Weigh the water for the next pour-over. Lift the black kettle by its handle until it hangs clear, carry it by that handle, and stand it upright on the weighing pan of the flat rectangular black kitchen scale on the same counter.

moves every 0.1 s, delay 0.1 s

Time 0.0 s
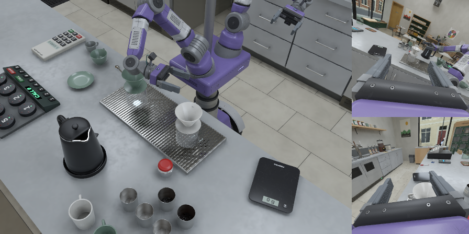C547 R508722501592507461462488408094e470685589 L618708582443507418419480555094e602672676

hold
R497499499500501500500
R493498499501504500497
R486496497502508500500
R478493496503511500494
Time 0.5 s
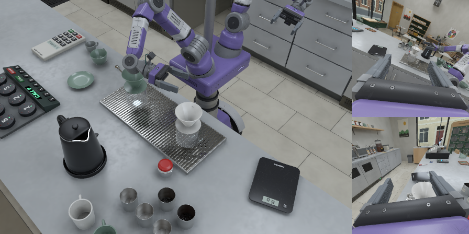C547 R504721500589508456456489411091e471684591 L618708582443507418419480555094e602672676

R471492495504514501500
R467492494505517501497
R465492493505518500500
R465493493505518500497
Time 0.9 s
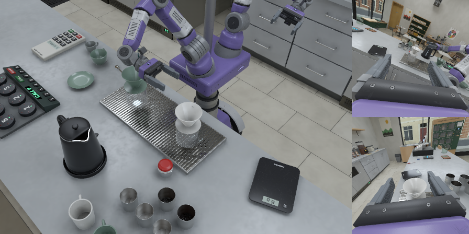C547 R491718498576512437437494423085e475681597 L618708582443507418419480555094e602672676

R465495493505518501500
R465496494505518501500
R465497495505518501500
R465498495505518500495
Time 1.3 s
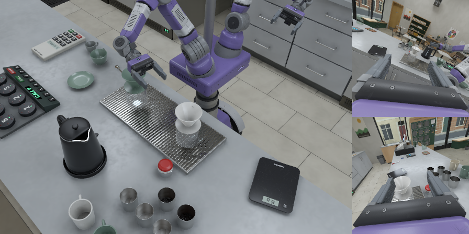C547 R476716495557519420419499442082e480678601 L618708582443507418419480555094e602672676

R465499495505518500500
R465500495505518501497
R464501495505518501500
R464503496505518501497
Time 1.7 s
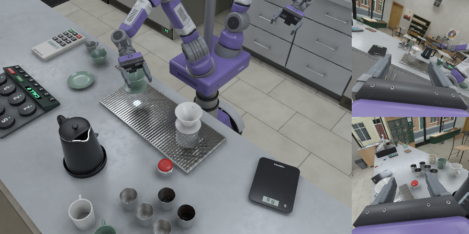C547 R460716493534525409406501465074e484676602 L618708582443507418419480555094e602672676

R464505496504518501500
R464506496504518501497
R464507497505519501500
R464508497505519501497
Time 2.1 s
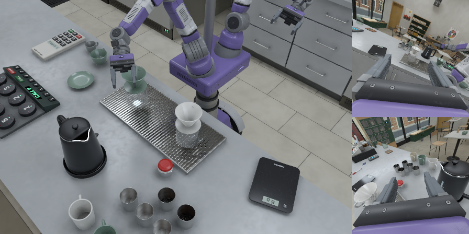C547 R445718491508532406400502492068e487674599 L618708582443507418419480555094e602672676

R463510497505518501500
R463512497505518500497
R463514498505518500500
R463516499505518501497
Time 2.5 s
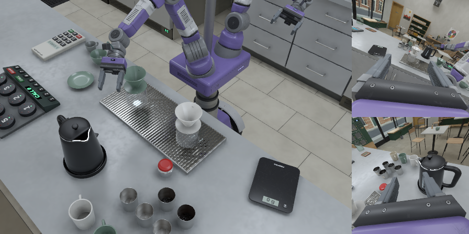C547 R429723490484539409402501518062e489673592 L618708582443507418419480555094e602672676

R462518499505518501500
R462521498505518501497
R464523498505518501500
R466521498505517501500e525511429
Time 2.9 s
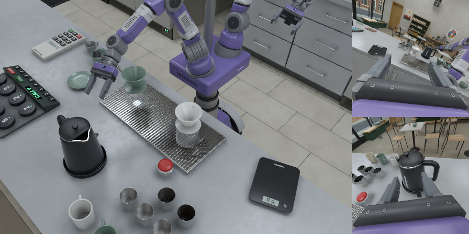C547 R413732490460545420410498543056e492674575 L618708582443507418419480555094e602672676

R468521499504516501500e523519428
R467525500504516501500e511526441
R471524499504513501497
R479518500503510501500
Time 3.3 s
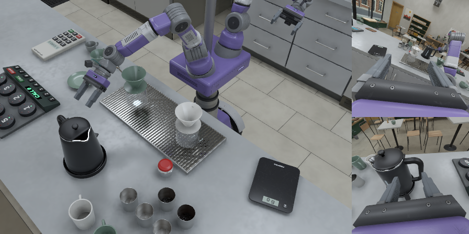C547 R400742489444549434422493562053e499684550 L618708582443507418419480555094e602672676

R488511500501506500500
R495505500500503500500
hold
hold
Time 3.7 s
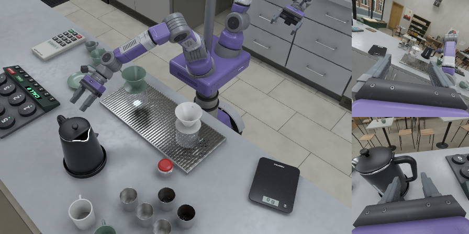C547 R396745489440550438425492566053e498687546 L618708582443507418419480555094e602672676

hold
R497501498
R492504495
R485508492500499500500
R479510488
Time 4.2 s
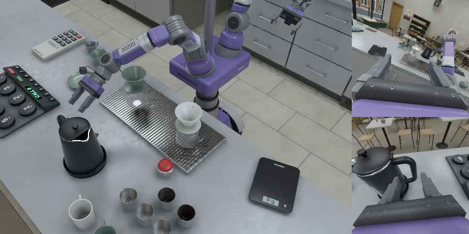C547 R393746487440550437425492566053e496691542 L618708582443507418419480555094e602672676

R475514484500499500500
R475518480
R477518479
R480516480
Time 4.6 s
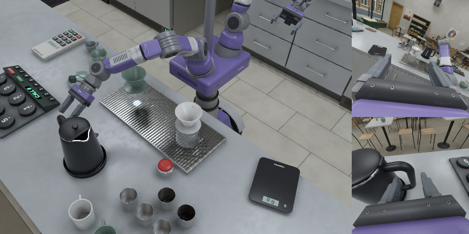C547 R384752481441550437424492565053e490701536 L618708582443507418419480555094e602672676

R485512483
R489509487
R492507491
R494505493
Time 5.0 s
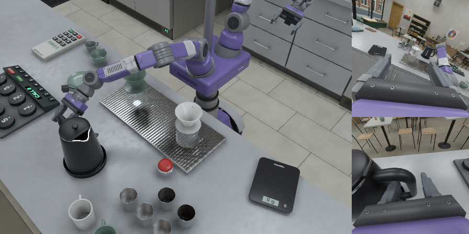C547 R378757474441550437424492565053e483711533 L618708582443507418419480555094e602672676

R497503496
hold
hold
R500499500500500500460
R500499500500500500460
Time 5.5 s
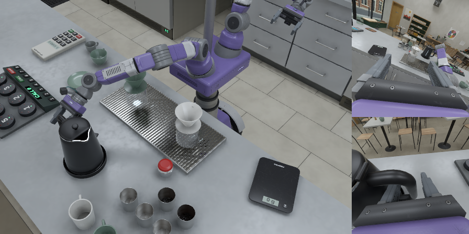C547 R376759473441550437424492565053e481714532 L618708582443507418419480555094e602672676

R500500500500500500460
hold
R500500499500500500460
R500500499500500500471
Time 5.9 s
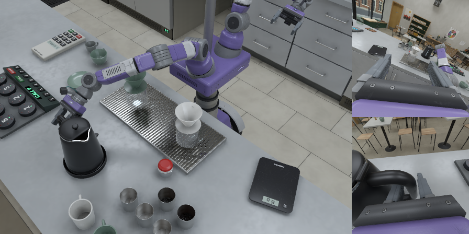C547 R376759473441550437424492565029e481714532 L618708582443507418419480555094e602672676

hold
hold
hold
hold
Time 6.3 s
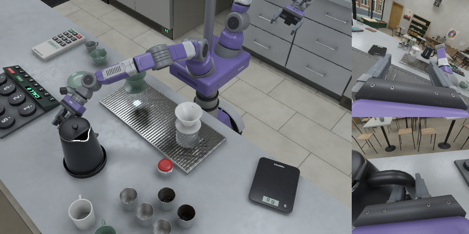C547 R376759473441550437424492565027e481714532 L618708582443507418419480555094e602672676

R500498499499500499500
R500494499498501498500
R500489499496503496500
R500482500495504495500e503496501
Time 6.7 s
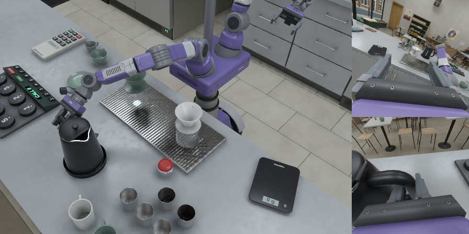C547 R376758472441550437425494565027e481713533 L617708582443507418419480555094e602672676

R500473502496504496500
R502466501
R503463502494501496500
R502468503493500495500
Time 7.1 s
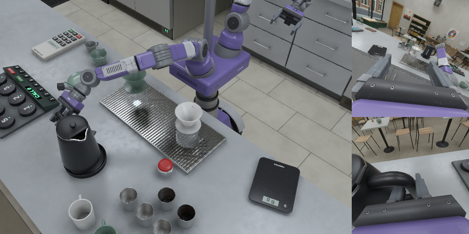C547 R376750472439551439427495568027e482712533 L617708581443507418419480555094e602672676

R502477501
R501485502
R502491501
R502494501
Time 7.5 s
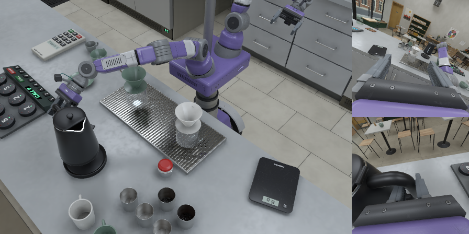C547 R376742473440550438427499568027e482709535 L617708581443507418419480555094e602672676

R502496501496501497500
R502496502496501496500
R502496502495500496500
R502496501495500496500
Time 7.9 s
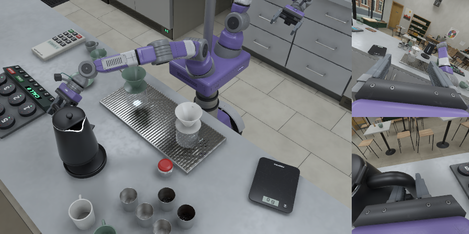C547 R376741473440551438428499569027e482709535 L617708581443507418419480555094e602672676

R502495502495500496500
hold
R502496501
hold
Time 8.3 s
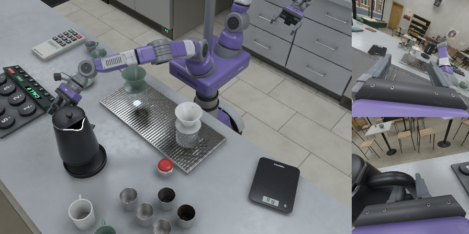C547 R376741473441550437427501569027e482709535 L617708581443507418419480555094e602672676

R503496501
R507493499496499496500
R511490496495498496500
R518487492495496496500
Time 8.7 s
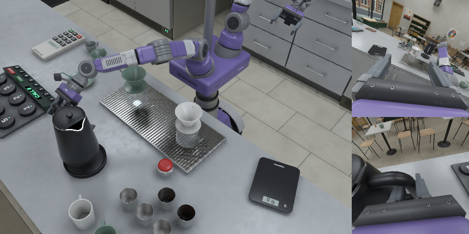C547 R377741472442551436427501568027e483708535 L617708581443507418419480555094e602672676

R525485488496495497500
R534483482496492497500
R541482479496490496500e520486500
R547482476496489496500e522484501
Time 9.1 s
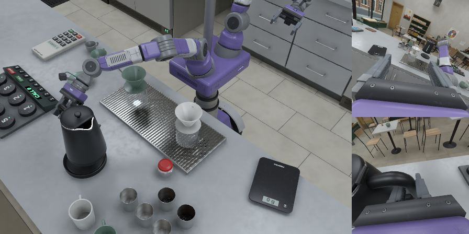C547 R386737467446550432422501562027e487703536 L617708581443507418419480555094e602672676

R551484474496488497500e521481505
R553488474496488496500e519482507
R553491476497488496500e518484507
R553493476497488496500e516486507
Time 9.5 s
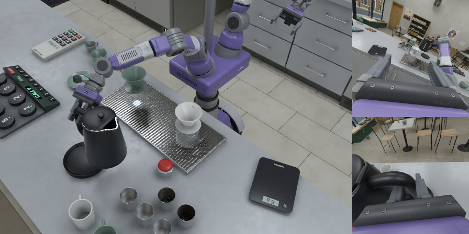C547 R409732454460549423411501546027e499695537 L617708581443507418419480555094e602672676

R554495476497488496500e514488507
R555496476497487495500e512490506
R554496476497488495500e511492504
R554495477497488495500e510494503
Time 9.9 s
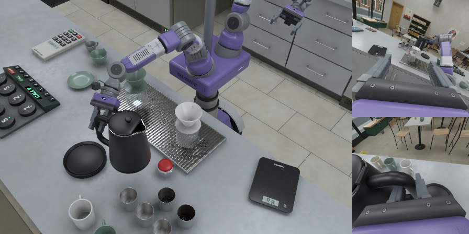C547 R432731443475549416404501529027e506690539 L618708581443507418419480555094e602672676

R554496477498488496500e510496501
R555496478498488496500e509497500
R555497479498488495500e509499499
R556497481498488495500e508499499
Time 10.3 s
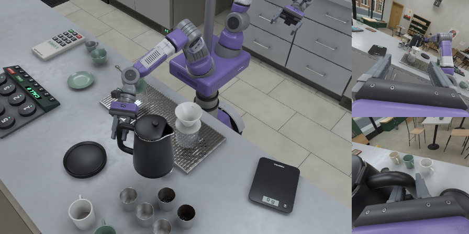C547 R451731434487548413401500515027e510689539 L618708581443507418419480555094e602672676

R556496482499488495500e508500498
R556495484499488495500e509500498
R557496486500488494500e509501498
R557496489500488495500e510501498
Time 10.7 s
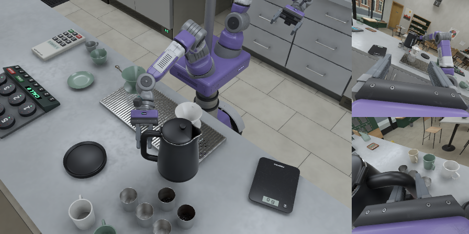C547 R475731425503548412400500496027e515690538 L618708581443507418419480555094e602672676

R558496491500488495500e511501498
R558496492499489495500e511500498
R558496493500489495500e510501498
R557496494500489495500e510503496
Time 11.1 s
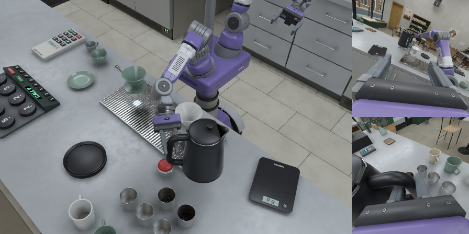C547 R502731419520548414403500477027e522690537 L618708581443507418419480555094e602672676

R557496495500489495500e511505494
R558496495500489495500e512506493
R558496495502489495500e513509492
R557496495502489495500e512512490
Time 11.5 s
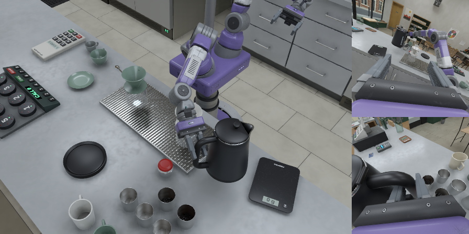C547 R527731416534548419408499461027e529693535 L618708581443507418419480555094e602672676

R557498495502489495500e511514489
R556500495501489496500e511516487
R556503496501489496500e513519486
R554509496501489496500e511523484
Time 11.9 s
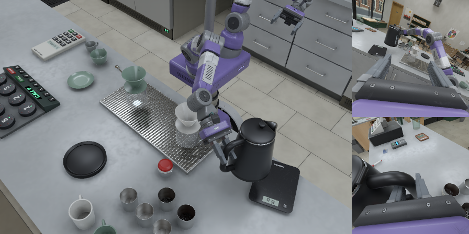C547 R548732413545548425414500448027e534698532 L618708581443507418419480555094e602672676

R553513497501490495500e510527483
R547517497502491495500e509528484
R542519498502492496500e507529484
R533517500502494496500e504525486
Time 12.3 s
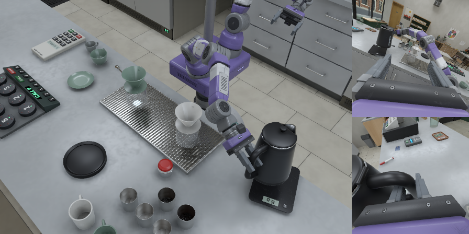C547 R571739411556548432423500436027e540709526 L618708581443507418419480555094e602672676

R525515501502495496500e502522489
R516509502502497496500e500516491
R509505503502498496500e498511493 Le502496499
R504501503e498506495
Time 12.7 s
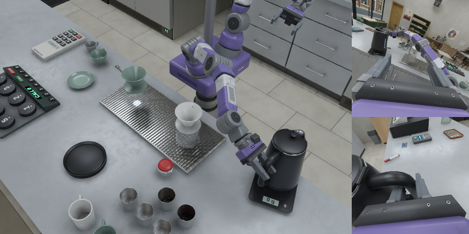C547 R583748409561548436428499430027e542719522 L618708581443507418419480555094e601672676

Re496503496 Le501497499
R499497504505500496500e496502497
R500495504506500496500e496501497
Re496501498
